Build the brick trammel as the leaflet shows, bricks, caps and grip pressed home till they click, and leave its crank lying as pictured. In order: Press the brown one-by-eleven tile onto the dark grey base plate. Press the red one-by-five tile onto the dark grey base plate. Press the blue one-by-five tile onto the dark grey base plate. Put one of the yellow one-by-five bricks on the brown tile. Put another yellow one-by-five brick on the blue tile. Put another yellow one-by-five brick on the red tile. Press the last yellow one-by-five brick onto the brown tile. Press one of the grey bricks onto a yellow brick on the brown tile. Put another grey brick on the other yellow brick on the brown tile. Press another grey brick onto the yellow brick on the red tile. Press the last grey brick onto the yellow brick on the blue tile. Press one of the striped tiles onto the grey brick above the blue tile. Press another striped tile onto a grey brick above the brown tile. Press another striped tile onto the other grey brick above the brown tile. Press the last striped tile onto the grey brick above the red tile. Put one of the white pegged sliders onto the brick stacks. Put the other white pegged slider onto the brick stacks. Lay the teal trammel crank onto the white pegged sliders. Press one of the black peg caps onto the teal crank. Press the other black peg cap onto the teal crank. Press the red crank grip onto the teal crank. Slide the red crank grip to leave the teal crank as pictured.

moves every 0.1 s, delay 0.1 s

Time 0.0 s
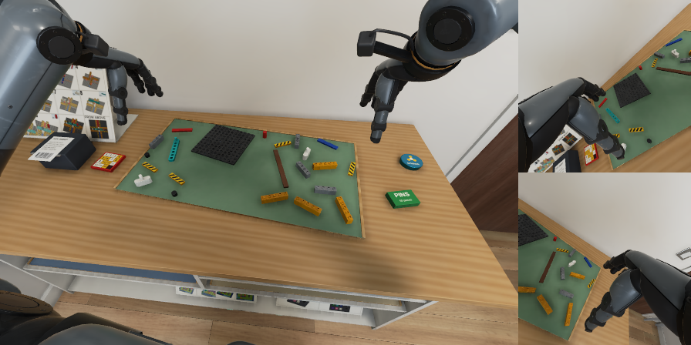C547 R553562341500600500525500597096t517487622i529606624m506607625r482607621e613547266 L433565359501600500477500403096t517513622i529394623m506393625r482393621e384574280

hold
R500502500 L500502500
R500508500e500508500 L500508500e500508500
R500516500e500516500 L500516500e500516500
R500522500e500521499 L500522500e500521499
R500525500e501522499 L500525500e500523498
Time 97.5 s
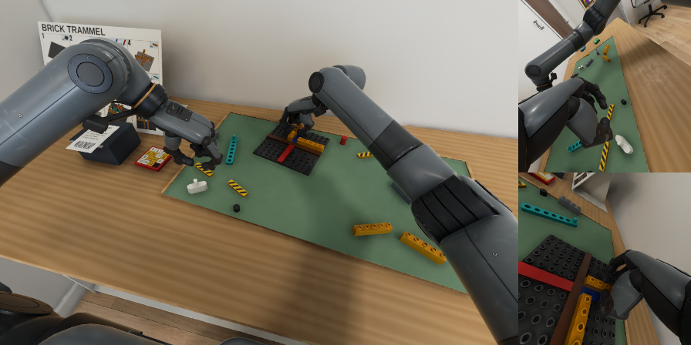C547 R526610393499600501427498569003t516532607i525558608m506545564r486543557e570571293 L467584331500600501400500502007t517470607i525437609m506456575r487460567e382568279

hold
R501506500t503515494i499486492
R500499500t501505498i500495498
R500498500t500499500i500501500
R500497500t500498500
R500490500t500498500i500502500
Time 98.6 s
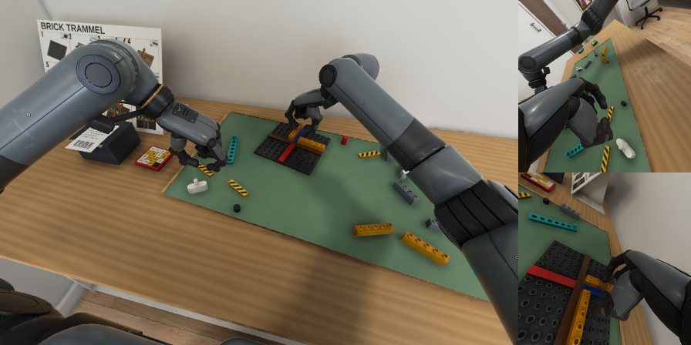C547 R532602386500600500430500572008t516529607i525562609m506545566r487542559e580571288 L471585330501600500400501507007t517470607i525437609m506456575r487460567e384568281

R544498453499507500500r500499505 L552512488500520500500
R543495453499507500500m500501504r500499504 L556512487500522500500
R543493453499507500500r500499503 L558512487501523500500
R543493453499507500500m500500501 L559513487501523499500
R543492453499507500500 L558513486500522499500
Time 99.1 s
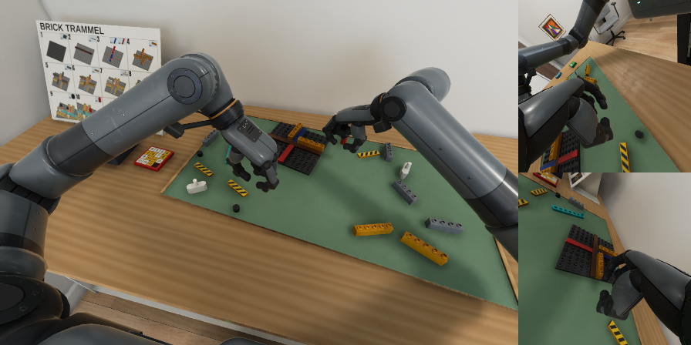C547 R557599359500600501441499581007t517530608i525563609m506544574r487540566e609581260 L502592323500600500413500548007t517470607i525437609m506456575r487460567e410576307

R543492453499507500500 L558513486500522499500
R543492453499507500500 L558513487500522499500
R543492453499507500500 L559512487500523500500
R543492453499507500500 L558510487500522500500
R543492453499507500500 L557509487500522499500
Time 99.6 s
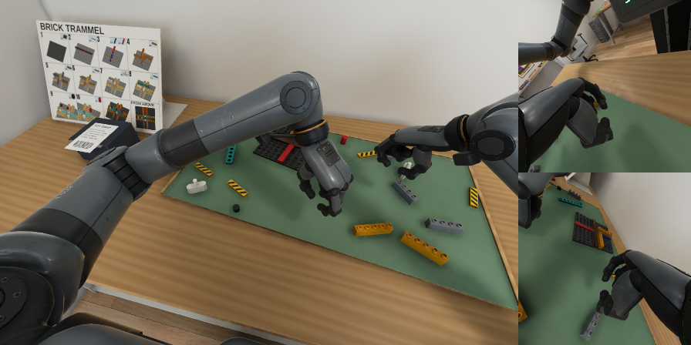C547 R580594333500600502453498588007t517530608i525563609m506544575r487540566e622577230 L535599315499600500441500581007t517470607i525437609m506456575r487460567e446577318

R543491453499507500500 L554507487501521499500
R543491454499507500500 L548506488501518499500
R543491453499507500500 L534508492500513499500e539485494
R542492453499507500500 L518510497500508499500e520485498
R542492454499507500500 L507506500500504499500e507493499
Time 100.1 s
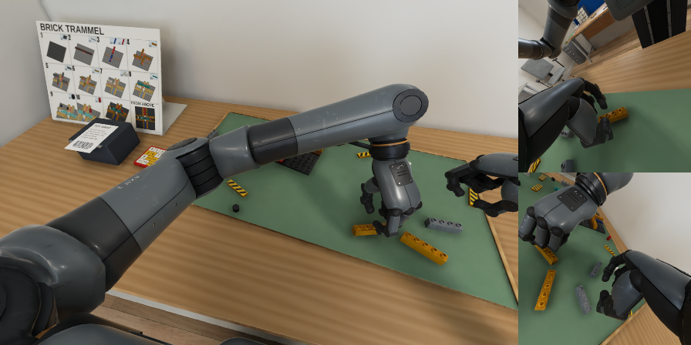C547 R601590310500600502464498593007t517530608i525563609m506544575r487540566e620577206 L558604310499600500470499595007t517470607i525437609m506456575r487460567e470571316

R542491454498507499500 L501502500e501498500
R541492456498507499500e485514477
R537493461499506500500
R527495471499505500500
R518497481
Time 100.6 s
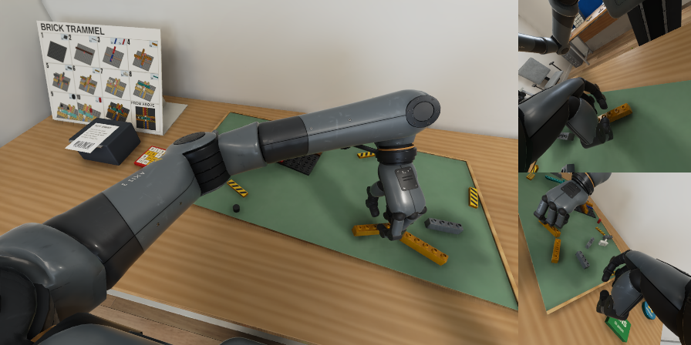C547 R623585286500600501476499597007t517530608i525563609m506544575r487540566e612585191 L561606309500600500474500596007t517470607i525437609m506456575r487460567e472569316

R509499490
R503499497500501500500
hold
R500500500
Lt500502500i500498500
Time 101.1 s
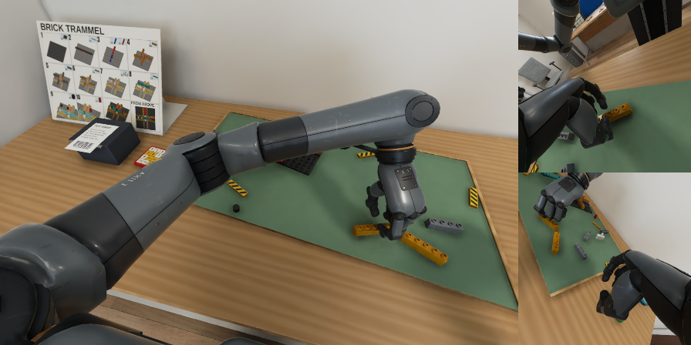C547 R628585281500600501479499598007t517530608i525563609m506544575r487540566e611586188 L560606309500600500473500596007t517470607i525437609m506456575r487460567e472569316

L498505497500499500500
L497510494
L498510495
L499508499
L500507500
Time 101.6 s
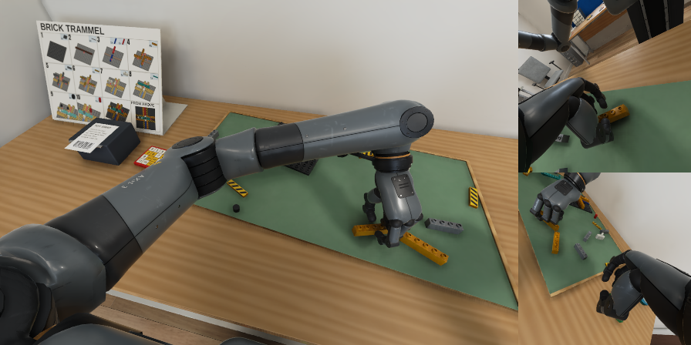C547 R628585281500600501479499598007t517530608i525563609m506544575r487540566e611586188 L560609308500600500473500596010t517472607i526436609m506456575r487460567e471571316

L500505500
hold
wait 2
L500500500t500495500i500505500
hold
Li500505500
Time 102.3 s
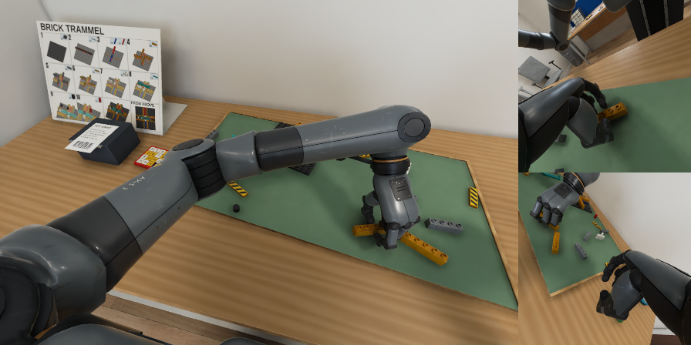C547 R628585281500600501479499598007t517530608i525563609m506544575r487540566e611586188 L560611308500600500473500596007t517470607i525438609m506456575r487460567e471572316

Li500505500
Lt500502500i500502499m500500499
Lt501499499i500503498m500500497r500500497
hold
L500498500t501495498i500504498m500500497r500500497
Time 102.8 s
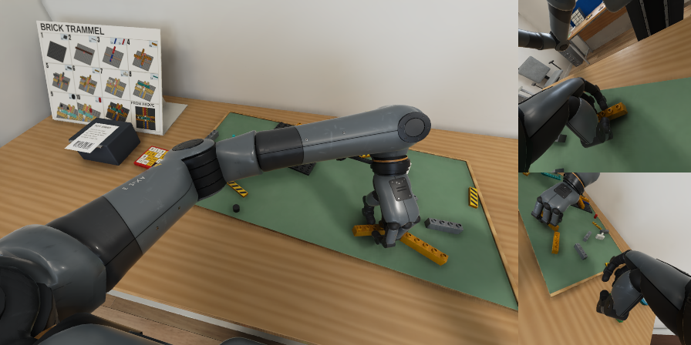C547 R628585281500600501479499598007t517530608i525563609m506544575r487540566e611586188 L560611308500600500473500596005t517470608i525441609m506456574r487459566e471572316

L499492500m500500497r500500497
L499485500m500500497r500500497
L497480503500497500500m500500497
L493477509500494500500i500504499m500500497r500500497
L485480522499489500500
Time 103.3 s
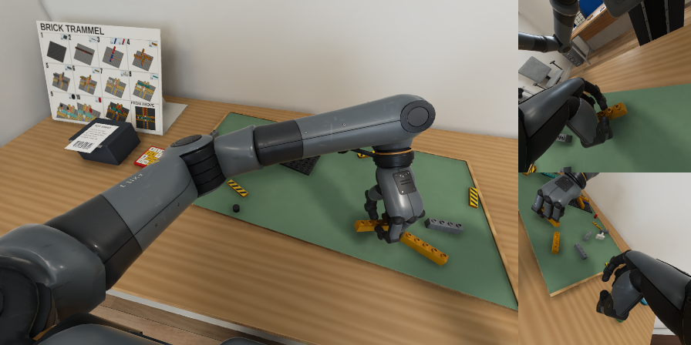C547 R628585281500600501479499598007t517530608i525563609m506544575r487540566e611586188 L559605308500600500471500596003t517468607i525441609m506456569r487459561e470570317

L475488538499482500500m500500497r500499498
L468496549500478500500e459500508
L465499553500477500500e458499506
L465499553500476500500
L466500552500476500500
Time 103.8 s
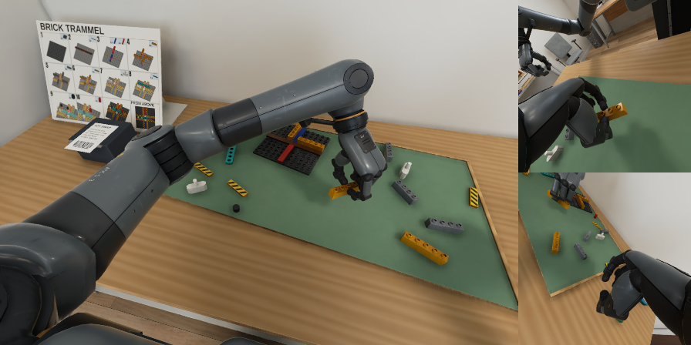C547 R628584281500600501479499598007t517530608i525563609m506544575r487540566e611586188 L545599329500600500441500580003t517468607i525442609m506456566r487459559e453568320

L465500553500476500500
L465500553500476500500
L468503549500477500500
L473506541500481500500
L482511528500487500500
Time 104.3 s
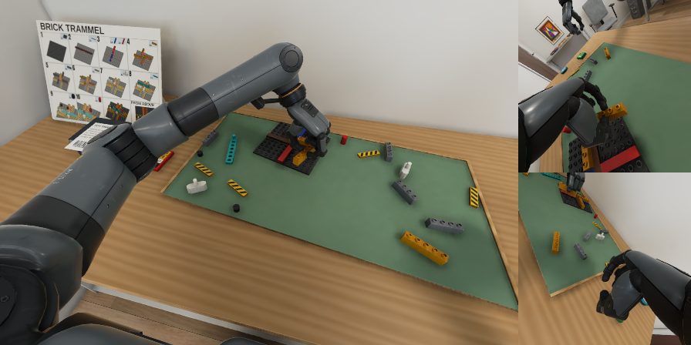C547 R628584281500600501479499598007t517530608i525563609m506544575r487540566e611586188 L526600358501600499411501546003t517468607i525442609m506456565r487459559e437568320

L492517512501494500500
L499515502e496503498
L500507500
L500501500
hold
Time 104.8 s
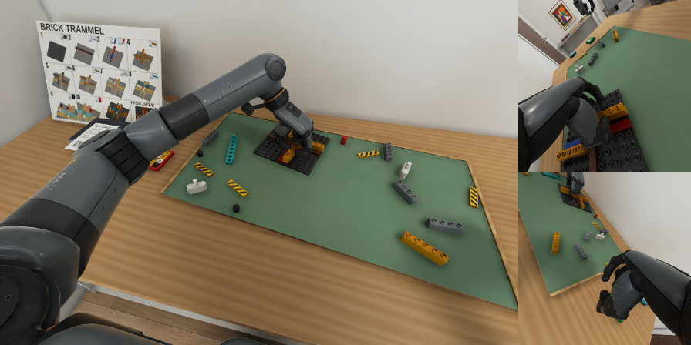C547 R628585281500600501479499598007t517530608i525563609m506544575r487540566e611586188 L521606366501600500406501535003t517468607i525442609m506456565r487459559e434570319

hold
L500503502498498500500
L499505503497497499500
L499505502
L500504501
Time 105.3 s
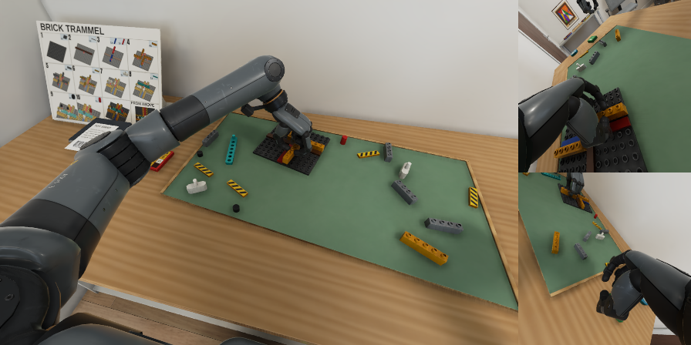C547 R628585281500600501479500598007t517530608i525563609m506544575r487540566e611586188 L521608366501600497405502532003t517468607i525442609m506456565r487459559e434571319

L500503501
L500502501
L499502502
L499502503
Lt500498500i500504498r500499499
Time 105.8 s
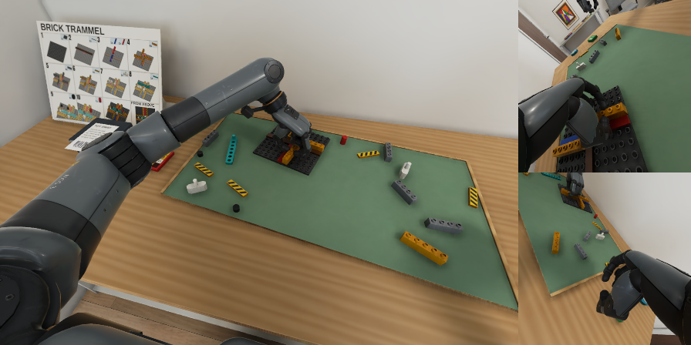C547 R628585281500600501479499598007t517530608i525563609m506544575r487540566e611586189 L521609367502600497405502532003t517468607i525441609m506456565r487459559e435571319

hold
hold
L500501501500499500500
L500500501500498500500
hold
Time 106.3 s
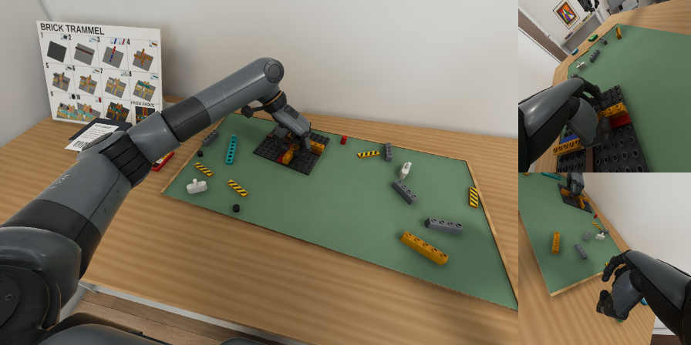C547 R628585281500600501479499598007t517530608i525563609m506544575r487540566e611586188 L521609367502600497405502531004t517469607i525442609m506456565r487458558e435571319

hold
Lt501495498i500505497r500500501
L500501500t501489496i499510494m500500501
L499505500t503483492i499516490
L498509501t503482492i499517489m500499499r500500499
L498513501t503482492i499518489
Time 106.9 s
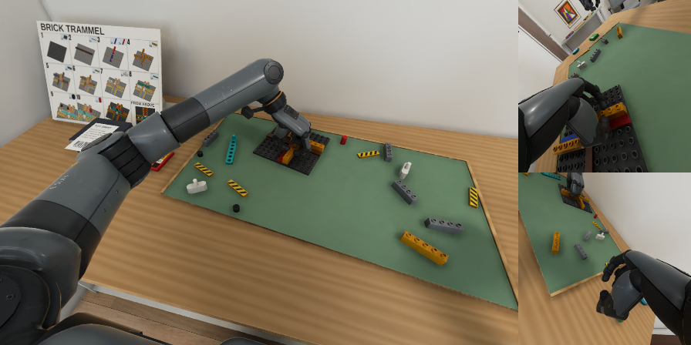C547 R628585281500600501479499598007t517530608i525563609m506544575r487540566e611586189 L521609368502600498405503530003t517468607i525442609m506456566r487458559e434571319

L497517501m500499498r500500498
L498515501
Lm500500499
hold
hold
L499506501t502491496i499510495
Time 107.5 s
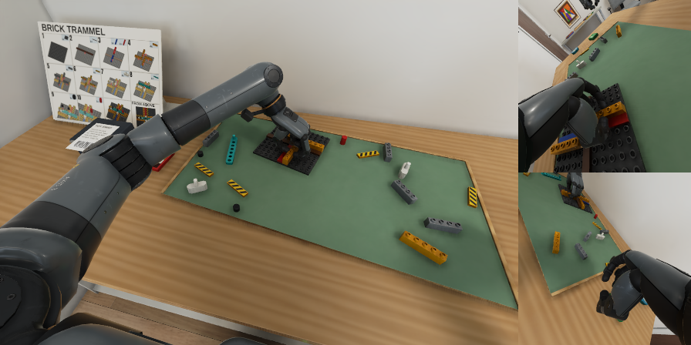C547 R628585281500600501479499598007t517530608i525563609m506544575r487540566e611586189 L521611368502600498405503531003t516468606i525442608m506455564r486458557e435572319

L500500501t501500500i500501500
L500499501t500501500i500499500
L500497500t500502500i500498500
L500491499t500502500i500498500
L502484497500499500500
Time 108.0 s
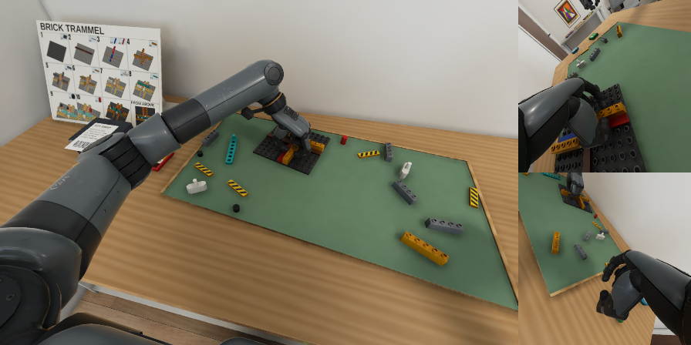C547 R628585281500600501479500598007t517530608i525563609m506544575r487540566e611586188 L521609367502600497405502530006t516470606i525440609m506455564r486458557e435571319

L510482488500493500500i500498500m500500502r500501502
L520484476500486500500t501499501i500498500m500501506r500501505
L529490464500480501500t501499501i500498500m500502507r500502506
L536496457501476501500t501500501m500501507r500502506
L540500454501474500500m500500505r500501505
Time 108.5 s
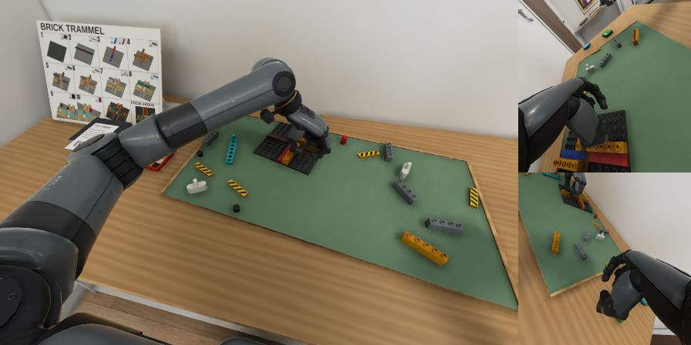C547 R628585281500600501479500598007t517530608i525563609m506544575r487540566e611586188 L531602355501600498400501507006t516470607i525438609m506457570r487459562e431571318

L541501453500474500500m500499504r500500504
L540501452500474500500
L540500453500475500500
L540499454500475500500m500500501
L541500454500474500500
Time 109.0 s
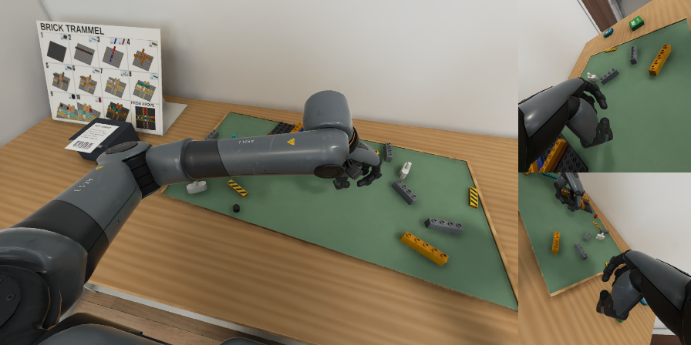C547 R628585281500600500479500598007t517530608i525563609m506544575r487540566e611586188 L554602329501600499408500460007t517470608i525437609m506456574r487460566e440576318

L541500454501474500500
L540500455501474500500
L537502456500476500500e560490487
L532505461500479500500e551475490
L522507474500484500500e536476492
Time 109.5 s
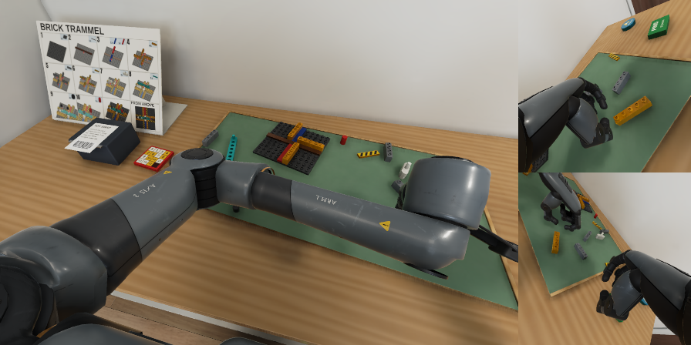C547 R628585281500600500479500598007t517530608i525563609m506544575r487540566e611586188 L575603304500600500437500423007t517470608i525437609m506456575r487460566e471576314

L513508485500490500500e522489492
L506506493500495500500
hold
hold
hold
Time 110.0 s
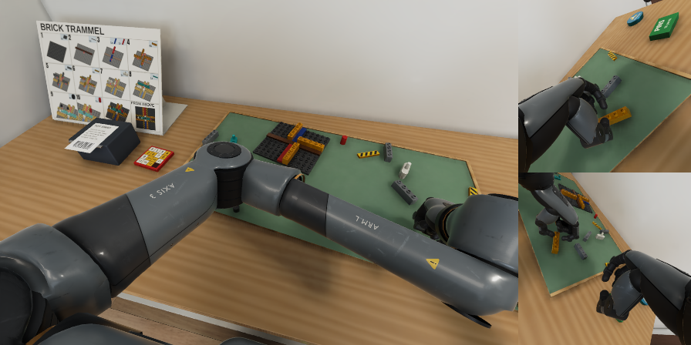C547 R628585281500600501479500598007t517530608i525563609m506544575r487540566e611586188 L581606298500600501448500415007t517470608i525437609m506456575r487460566e483570311

L500505501500500499500t500502500i500498500
L500510501
L500511501
L499509501
L500506500
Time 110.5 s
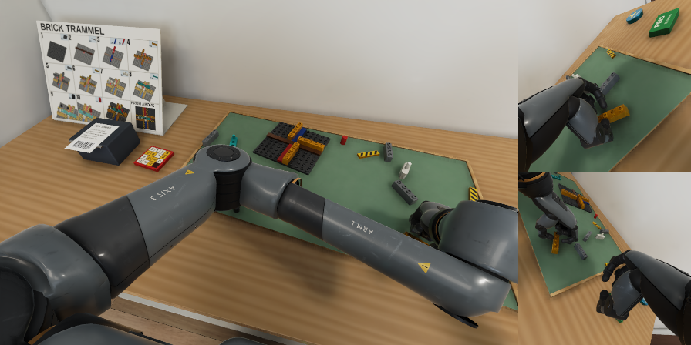C547 R628585281500600501479499598007t517530608i525563609m506544575r487540566e611586188 L581609299501600501448501415010t517472607i526435609m506456575r487460566e482571310

L500504500
hold
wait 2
Lt501495500i500505500
hold
Li499505500
